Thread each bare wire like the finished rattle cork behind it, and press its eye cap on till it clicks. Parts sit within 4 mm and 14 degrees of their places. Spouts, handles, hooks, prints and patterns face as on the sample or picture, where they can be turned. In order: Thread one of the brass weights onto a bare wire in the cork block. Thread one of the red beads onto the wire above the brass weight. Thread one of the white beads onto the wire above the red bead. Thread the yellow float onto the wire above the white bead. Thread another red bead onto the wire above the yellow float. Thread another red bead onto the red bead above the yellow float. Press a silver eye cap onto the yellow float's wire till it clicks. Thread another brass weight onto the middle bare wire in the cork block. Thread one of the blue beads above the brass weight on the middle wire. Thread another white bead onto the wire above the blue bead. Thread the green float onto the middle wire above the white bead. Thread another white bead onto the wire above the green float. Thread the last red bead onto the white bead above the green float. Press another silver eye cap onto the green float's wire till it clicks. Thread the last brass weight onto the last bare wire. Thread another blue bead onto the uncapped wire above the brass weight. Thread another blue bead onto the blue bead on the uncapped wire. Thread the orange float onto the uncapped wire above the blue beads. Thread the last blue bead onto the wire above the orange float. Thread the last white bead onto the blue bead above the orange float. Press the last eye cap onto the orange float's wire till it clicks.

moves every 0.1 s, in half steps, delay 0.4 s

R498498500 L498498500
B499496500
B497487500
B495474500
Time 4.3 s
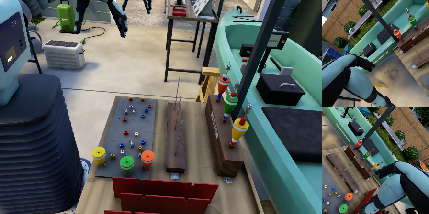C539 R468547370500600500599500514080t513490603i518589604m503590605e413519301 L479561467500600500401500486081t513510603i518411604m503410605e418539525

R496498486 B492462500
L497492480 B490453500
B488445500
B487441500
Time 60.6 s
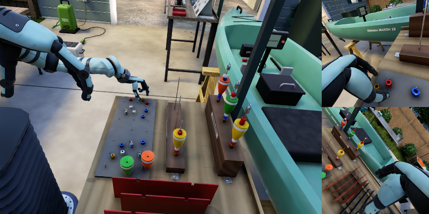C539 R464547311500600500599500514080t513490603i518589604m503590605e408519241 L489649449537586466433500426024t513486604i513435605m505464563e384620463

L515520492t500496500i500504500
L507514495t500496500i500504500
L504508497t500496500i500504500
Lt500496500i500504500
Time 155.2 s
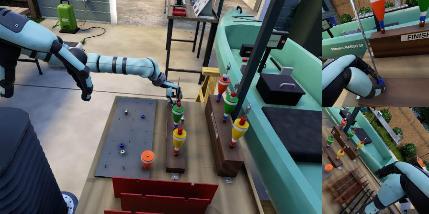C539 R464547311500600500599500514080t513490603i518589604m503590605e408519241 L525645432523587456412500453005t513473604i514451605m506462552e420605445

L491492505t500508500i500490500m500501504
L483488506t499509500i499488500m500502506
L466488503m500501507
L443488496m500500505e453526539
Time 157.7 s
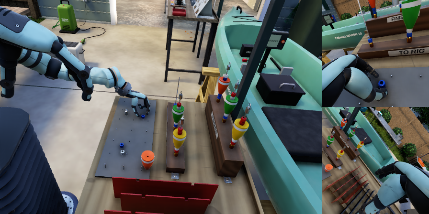C539 R464547311500600500599500514080t513490603i518589604m503590605e408519242 L490654423523587456412500453017t512481604i513440605m506464562e389624456

Li500505500
Lt500497500i500505500
Lt500497500i500505500
Lt500497500i501505500
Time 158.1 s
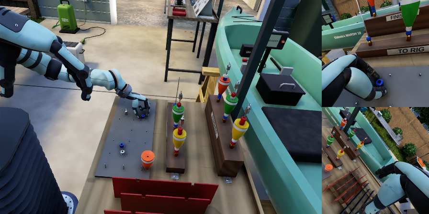C539 R463547311500600500599500514080t513490603i518589604m503590605e408519241 L491655422523587456412500453011t513478604i513445605m506464562e389625455

Lt500499500i500502499
L498496500t500496499i501505498m500500499
L498490500t501491497i502509496m500500498
L500478502t501489497i502509497m500500497
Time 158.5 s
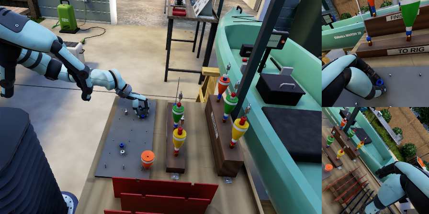C539 R463547311500600500599500514080t513490603i518589604m503590605e408519241 L491655422523587456412500453006t513476604i513450606m506464562e389625455

L507462503i502509497
L513446506i501509497m500500497
L526426510
L541410516m500500497
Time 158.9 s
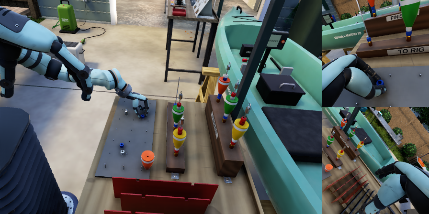C539 R464547311500600500599500514080t513490603i518589604m503590605e408519241 L491655422523587456412500453005t513475604i514452605m506464561e389625455

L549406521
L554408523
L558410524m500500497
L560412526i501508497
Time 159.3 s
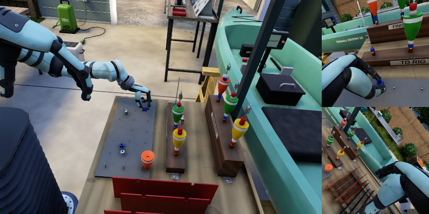C539 R463547311500600500599500514080t513490603i518589604m503590605e408519241 L494643424523587456412500453004t513474604i514452605m506464558e394621457

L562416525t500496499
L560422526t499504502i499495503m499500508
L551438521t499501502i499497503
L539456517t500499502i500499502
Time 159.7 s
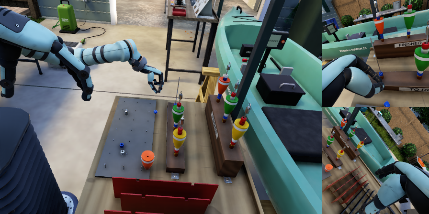C539 R464547311500600500599500514080t513490603i518589604m503590605e408519241 L507624429523587456412500453000t513468602i515458603m506464555e408609458

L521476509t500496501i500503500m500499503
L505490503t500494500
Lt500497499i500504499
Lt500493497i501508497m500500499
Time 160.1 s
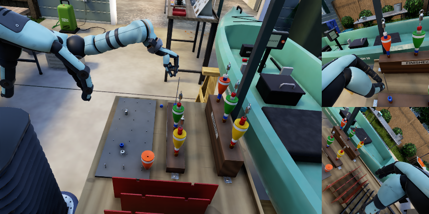C539 R464547311500600500599500514080t513490603i518589604m503590605e408519241 L519609434523587456412499453000t513470604i514456605m505464558e420596454

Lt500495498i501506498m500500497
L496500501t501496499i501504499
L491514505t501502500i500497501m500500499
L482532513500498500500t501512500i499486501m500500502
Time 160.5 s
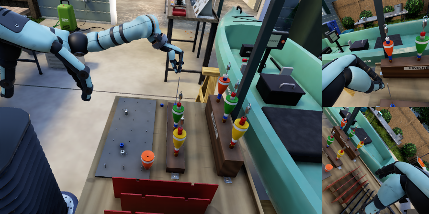C539 R463547311500600500599500514080t513490603i518589604m503590605e408519241 L523605435523587456412500453000t513467605i514457606m505463562e423592453

L473552520500492500500t500518500i498479501
L467566525500484500500t500516500i499481499m500500502
L463578525500480500500
L463582525500480500500
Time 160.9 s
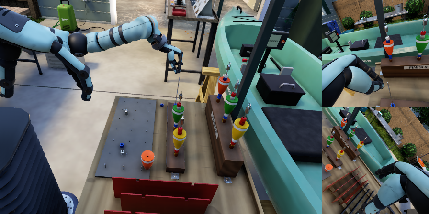C539 R464547311500600500599500514080t513490603i518589604m503590605e408519241 L523606435523587456412500453000t513467605i514457605m505463560e422594453

L463584525500480500500
L463584525500480500500
L465582523500480500500
L471576520500480500500
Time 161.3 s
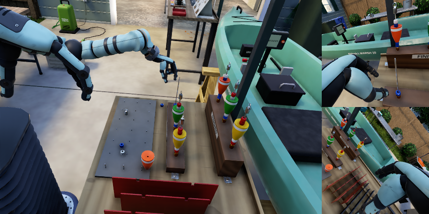C539 R463547311500600500599500514080t513490603i518589604m503590605e408519241 L516621441528587459417500444021t513484605i513437605m505463562e413603457

L480562513500484500500
L489544506500490500500
L494522501500494500500
hold
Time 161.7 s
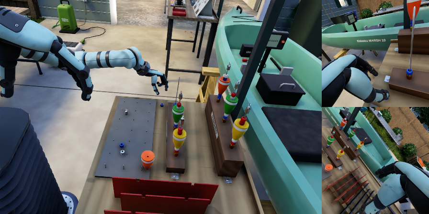C539 R463547311500600500599500514080t513490603i518589604m503590605e408519241 L509640447534587463427500432023t513485605i513436605m505463562e403614457

hold
L500498500t500498500
L511508494t500493500i500504500
L521518491t500494500
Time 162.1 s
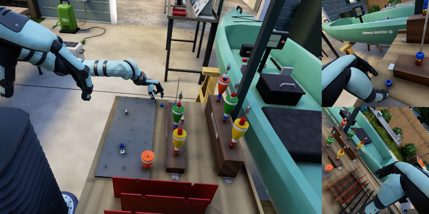C539 R464547311500600500599500514080t513490603i518589604m503590605e408519241 L506651449537586466433500426023t513485605i513436605m505463562e400618455

L521520491t500495500i500504500
L515518492t500495500i500504500
L505512495i500504500
L502506498t500496500i500504500
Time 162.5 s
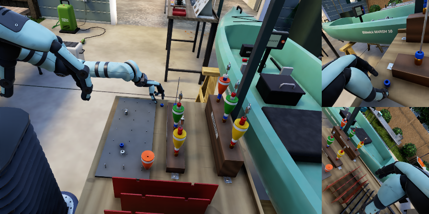C539 R463547311500600500599500514080t513490603i518589604m503590605e408519241 L508653448537587466433500426019t513482605i513437605m505463562e401618454

Lt500496500i500504500
L498498500t499495500i499504500
Li500504500
Lt500495500i500504500
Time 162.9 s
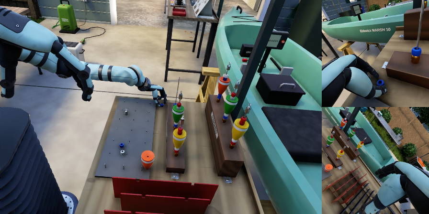C539 R464547311500600500599500514080t513490603i518589604m503590605e408519241 L511657447537587466433500426012t513477605i513441605m505463562e404618450

Lt500495500i500505500
Lt500497499i500503499
Lt501493497i501507497m500500498
Lt501489495i502510496m500500497
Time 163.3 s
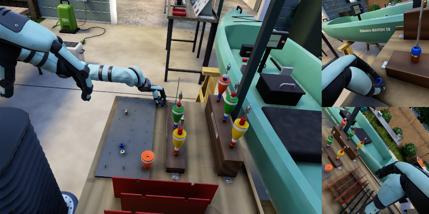C539 R463547311500600500599500514080t513490603i518589604m503590605e408519241 L512657446537587466433500426005t513472605i513446605m505463562e405618450

L498496500t501489496
L498490500m500500497
L498480500
L500466498500502500500m500500497
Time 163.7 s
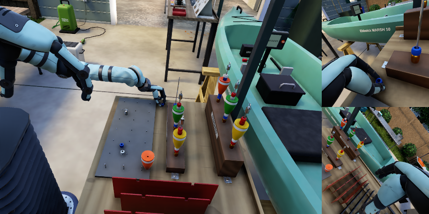C539 R463547311500600500599500514080t513490603i518589604m503590605e408519241 L512657446537587466433500426003t513471605i513448605m505463561e405618450

L501450496500504500500
L505430493500510500500e513476518
L509414491500516500500m500500498e520464523
L512406486500520500500
